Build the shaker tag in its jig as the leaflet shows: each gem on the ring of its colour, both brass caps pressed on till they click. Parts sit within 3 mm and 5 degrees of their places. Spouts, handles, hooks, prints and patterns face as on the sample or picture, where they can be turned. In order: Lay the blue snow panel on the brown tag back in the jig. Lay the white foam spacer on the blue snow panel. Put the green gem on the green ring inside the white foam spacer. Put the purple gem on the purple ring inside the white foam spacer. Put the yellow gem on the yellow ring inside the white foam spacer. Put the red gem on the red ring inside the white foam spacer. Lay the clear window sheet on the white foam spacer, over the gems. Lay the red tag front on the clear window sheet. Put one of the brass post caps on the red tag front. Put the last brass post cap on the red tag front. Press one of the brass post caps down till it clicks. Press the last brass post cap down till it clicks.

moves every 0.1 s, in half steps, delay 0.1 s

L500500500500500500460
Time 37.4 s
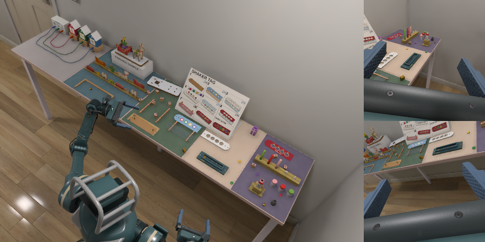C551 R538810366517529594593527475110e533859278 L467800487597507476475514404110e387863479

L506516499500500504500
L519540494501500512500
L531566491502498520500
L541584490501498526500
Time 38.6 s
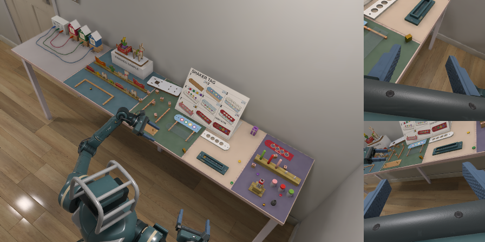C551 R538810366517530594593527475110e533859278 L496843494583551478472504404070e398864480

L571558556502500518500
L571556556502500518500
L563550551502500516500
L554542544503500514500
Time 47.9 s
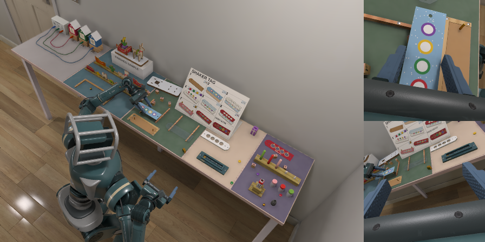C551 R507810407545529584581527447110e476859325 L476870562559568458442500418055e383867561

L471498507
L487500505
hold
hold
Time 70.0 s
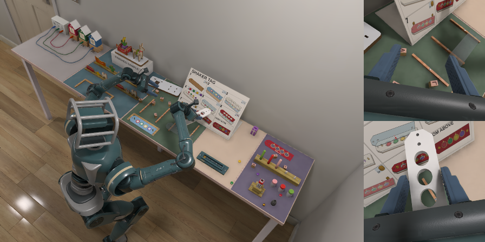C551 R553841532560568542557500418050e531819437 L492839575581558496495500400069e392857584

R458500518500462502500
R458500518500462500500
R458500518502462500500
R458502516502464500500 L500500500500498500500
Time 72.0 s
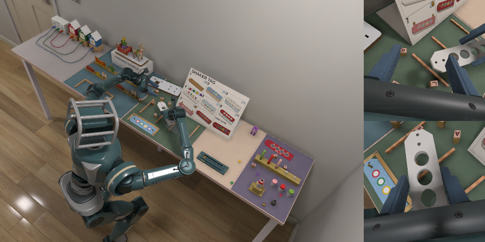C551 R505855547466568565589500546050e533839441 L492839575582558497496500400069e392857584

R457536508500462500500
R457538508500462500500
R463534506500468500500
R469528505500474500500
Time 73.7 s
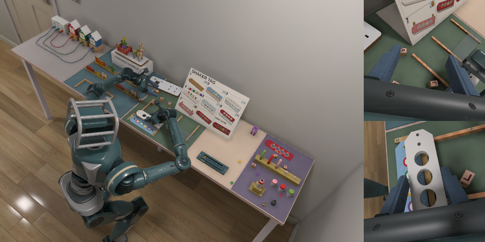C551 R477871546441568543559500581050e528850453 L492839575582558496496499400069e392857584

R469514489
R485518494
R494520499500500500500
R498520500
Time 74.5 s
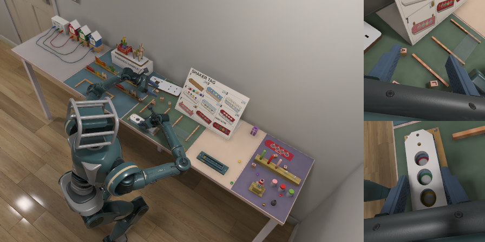C551 R469878543440568543559500581050e529853452 L492839575582558496496500400069e392857584

R500510500
hold
hold
R500500500500500500516
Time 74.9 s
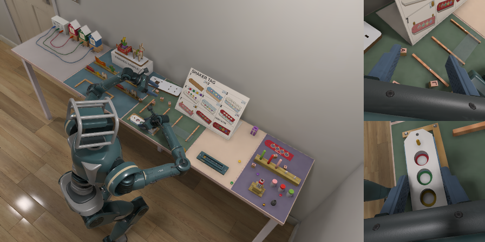C551 R469880544441568543559500581050e528854451 L492839575582558496496500400069e392857584

hold
hold
hold
R500496500
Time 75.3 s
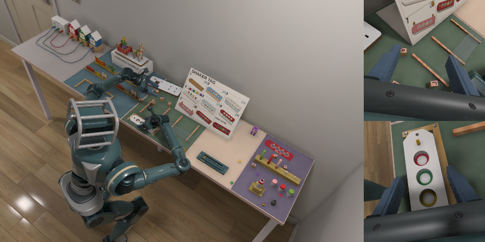C551 R469880543441568543559500581066e528854451 L492839575582558496496500400069e392857584

R502476500
R507458495500502500497
R531462477500512500500
R559478460502524502497
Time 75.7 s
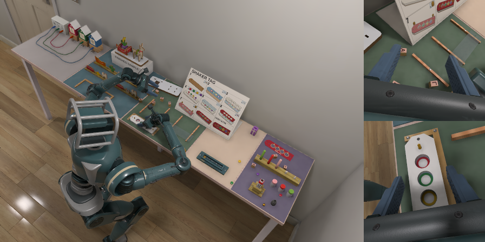C551 R470876543441568543559500581063e529852451 L492839575582558496496499400069e392857584

R578490446502532502500
R585498439502536502497
R587500437502536502500
R589500437502536502497
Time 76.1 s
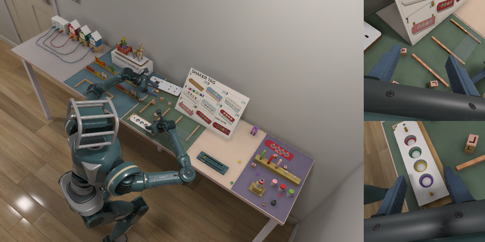C551 R485872532452567557576500565057e535850432 L492839575582558496496499400069e392857584

R589500435502536500500
R589500435502536500497
R589500435502536502500
R589500435502534502497e478486403
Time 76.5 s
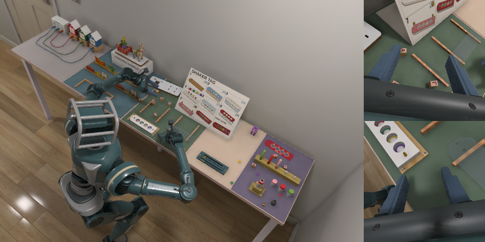C551 R505872517469565569591499542051e535850407 L492839575582558496496499400069e392857584

R592500433502536500500
R592500433502536500497
R590500433502536500500
R590500433502536500497
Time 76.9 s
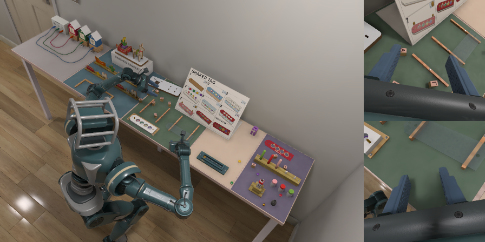C551 R525872502488564576599500515045e529847387 L492839575582558496496499400069e392857584

R590500431502536500500
R592500431502536500497
R592500431502536500500
R592500431502536498497
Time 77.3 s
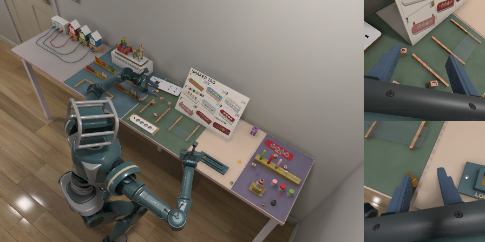C551 R544872487509562578599500488039e520844373 L492839575582558496496499400069e392857584

R590500429500536498500
R590500429502538500497
R590500429502538498500
R590500427502536498497
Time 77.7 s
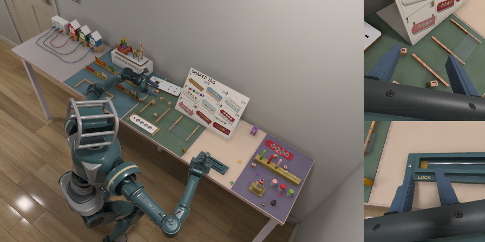C551 R564872472531561573592500461033e514842365 L492839575582558496496499400069e392857584

R590500427502536498500
R590498427502536498500
R588498429500536498500
R584502430500536498500
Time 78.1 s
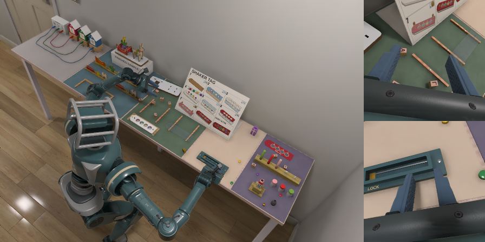C551 R584872455551559563578500437030e511841362 L492839575582558496496500400069e392857584

R572512443502530498500
R557520460500522498500
R536526482500512500500
R516524498500504500500
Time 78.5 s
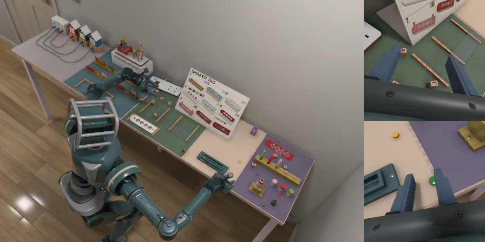C551 R600874443564558550562500422030e512841363 L492839575582558497496500400069e392857584

R506514501
hold
hold
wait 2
R502508504500500500497
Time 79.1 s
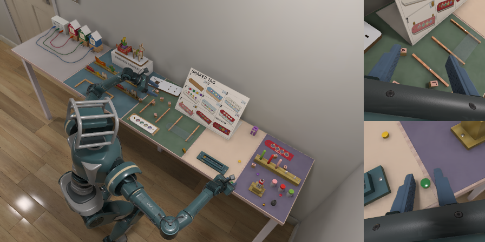C551 R602877442565558549561500420030e513842364 L492839575582558496496500400069e392857584

R501518506500500500496
R504522504
R504516504
R502508502
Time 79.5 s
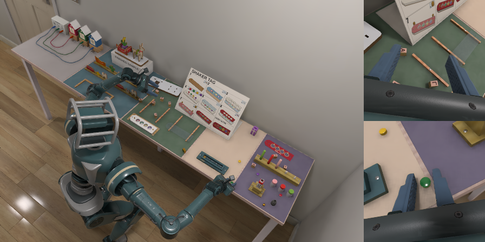C551 R603881443565558549561500420026e514843365 L492839575582558496496500400069e392857584

hold
hold
R500500500500500500497
R500500500500500500496
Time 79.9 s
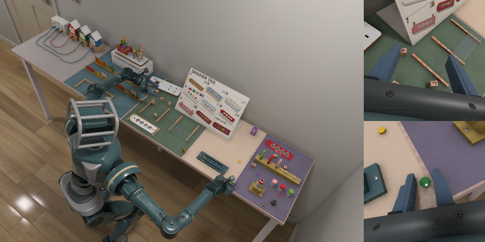C551 R603881444565558549561500420026e514843365 L492839575582558496496500400069e392857584

R500500500500500500497
hold
R500500500500500500497
hold
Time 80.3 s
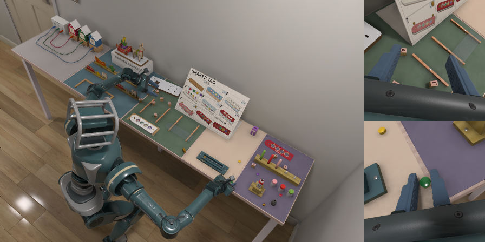C551 R603881444565558549561500420017e514843365 L492839575582558496496500400069e392857584

R500500500500500500497
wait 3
R498476502
R493454505500498500500
R471456523500490500500
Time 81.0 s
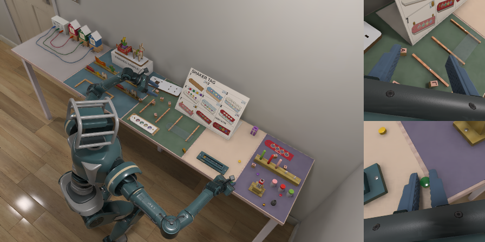C551 R603879444565558549561500420016e514843365 L492839575581558496496500400069e392857584

R445474542500482500500
R425486558500474500500
R412492567500468500500
R408496571500468500500
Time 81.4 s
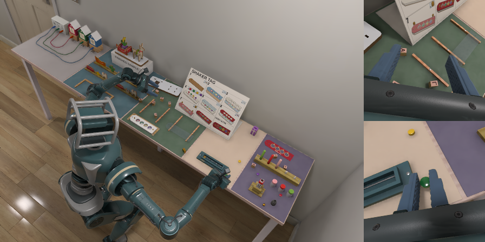C551 R592873452558558557570500429016e513842364 L492839575582558496496500400069e392857584

R408498571500468500500
R408498573500466500500
R408498571500466500500
R406498571500466502500
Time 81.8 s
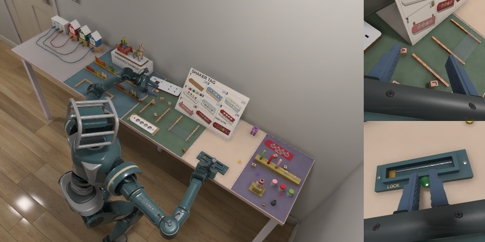C551 R572872468543558569586499448016e513842364 L492839575582558496496500400069e392857584

R406496569502468500500
R404496570502468500500
R406496569500468500500
R408496567500466500500e532512542
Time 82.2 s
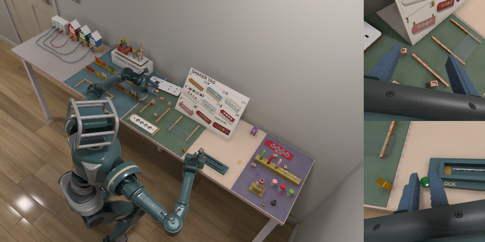C551 R551871483524558578596500471016e518845369 L492839575582558497496500400069e392857584

R406496569500466500500e535510550
R404498568500468502500
R405498566500468502500
R407496565500468500500
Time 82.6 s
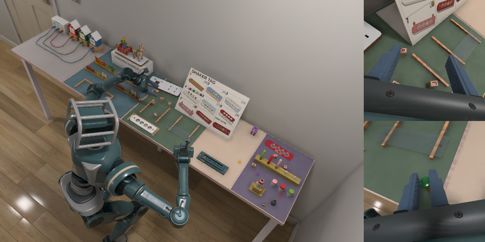C551 R531871498504558581600500496016e525848380 L492839575582558497496500400069e392857584

R406496567500468500500
R405498566500468500500
R405498564500468500500
R405496564500466500500e520508593
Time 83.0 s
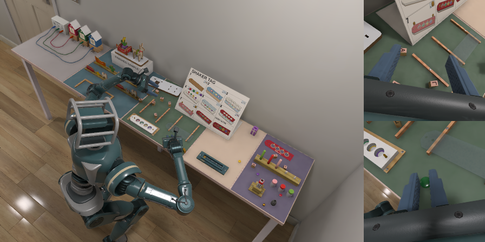C551 R510870513484559579598500520016e532853398 L492839575581558497496500400069e392857584

R407496563500468500500
R407498563500468500500
R409498559502468502500
R422496552502474502500
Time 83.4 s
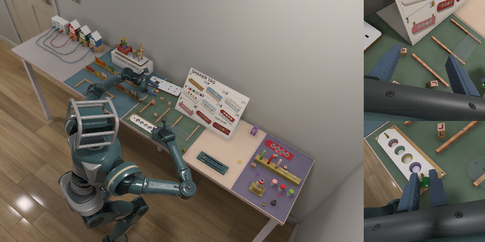C551 R489869527465559573590500544016e535854420 L492839575581558497496500400069e392857584

R437498542500478500500
R455498529500484500500
R472498519500490500500
R485498508
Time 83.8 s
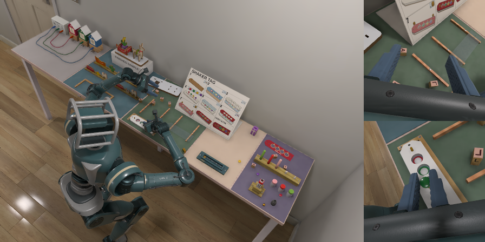C551 R475869537452558566581500559016e533856436 L492839575582558497496500400069e392857584

hold
R500500500
R502500500
hold
hold
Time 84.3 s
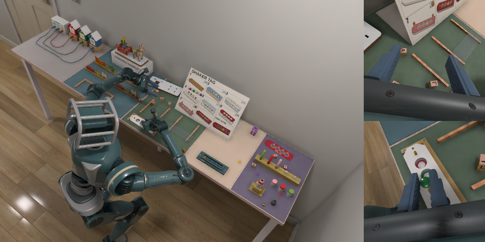C551 R473869538451558565580500560016e533856439 L492839575582558496496500400069e392857584

R491510513
R481522526502498500500
R477526530
R481524524
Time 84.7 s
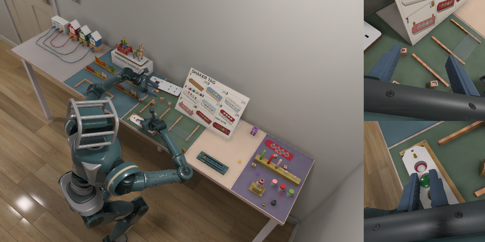C551 R471872542450558565579500561016e532857441 L492839575582558497496499400069e392857584

R488522515
R495520508
R498518504
R498516502
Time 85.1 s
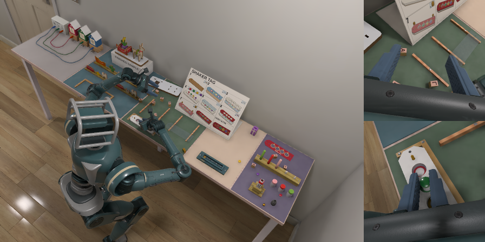C551 R468877545450558565579500561016e530860445 L492839575582558497496500400069e392857584

R500510500
hold
hold
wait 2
R500500500500500500509
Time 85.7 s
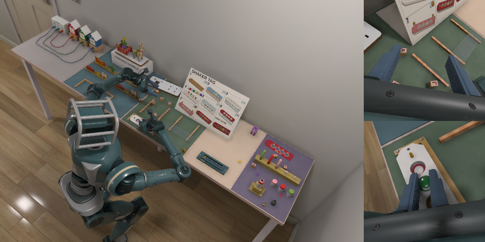C551 R468878545450558565579500561016e530861445 L492839575582558496496500400069e392857584

hold
hold
hold
R502488498500502500505
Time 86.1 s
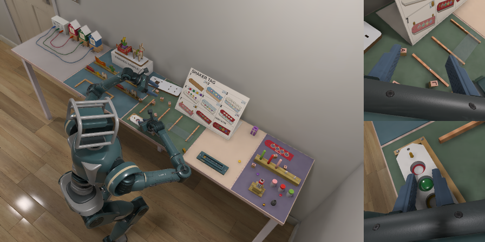C551 R468878545450558565579500561025e530861445 L492839575582558496496500400069e392857584

R506466497
R530462487500508500500e514472477
R563478472500520500500
R589494461500528500500
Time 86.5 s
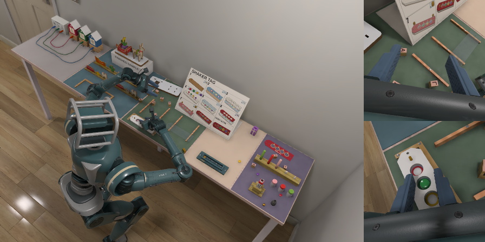C551 R473872543454558567582500557030e531857443 L492839575582558496496499400069e392857584

R597500456500530500500
R599500454500532500500
R601500454502532500500
R601500454502532500500
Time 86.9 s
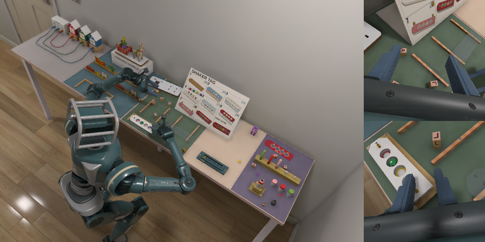C551 R494872533471557577593500536030e535856425 L492839575582558496496499400069e392857584

R601500454500532500500
R601500454500532500500
R602500452500532500500e491484431
R602500452500532500500
